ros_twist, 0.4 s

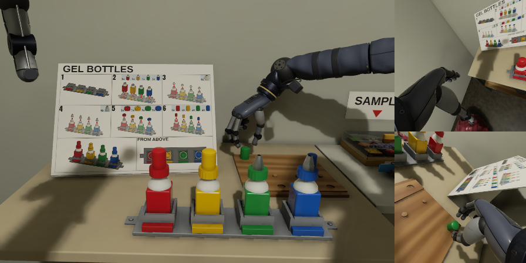R 628 -382 59, 0 0 -100, 59 81 0, 38, tips 15 20 125, 24 72 126, 6 73 125, -10 40 66, -21 39 59. L 523 227 323, 0 0 -100, -100 0 0, 96, tips 15 12 123, 21 -106 124, 4 -106 125, -13 -107 122, -28 -104 102. Base. Camera 201 323 351, 62 -72 -31, -75 -66 2

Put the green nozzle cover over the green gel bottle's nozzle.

right_twist: {linear: {x: 0.000, y: 0.001, z: -0.050}, angular: {x: 0.00, y: 0.01, z: -0.02}}
right_gripper: {position: 0.037}
right_thumb: {thumb_x: 0.000, thumb_y: 0.000, thumb_z: 0.000}
right_index: {index_x: 0.000, index_y: 0.000, index_z: 0.000}
right_middle: {middle_x: 0.000, middle_y: 0.000, middle_z: 0.000}
right_ring: {ring_x: 0.000, ring_y: 0.000, ring_z: 0.000}
right_little: {little_x: 0.000, little_y: 0.000, little_z: 0.000}
left_twist: {linear: {x: 0.000, y: 0.000, z: 0.000}, angular: {x: 0.00, y: 0.00, z: 0.00}}
left_gripper: {position: 0.096}
left_thumb: {thumb_x: 0.000, thumb_y: 0.000, thumb_z: 0.000}
left_index: {index_x: 0.000, index_y: 0.000, index_z: 0.000}
left_middle: {middle_x: 0.000, middle_y: 0.000, middle_z: 0.000}
left_ring: {ring_x: 0.000, ring_y: 0.000, ring_z: 0.000}
left_little: {little_x: 0.000, little_y: 0.000, little_z: 0.000}
cmd_vel: {linear: {x: 0.000, y: 0.000}, angular: {z: 0.000}}
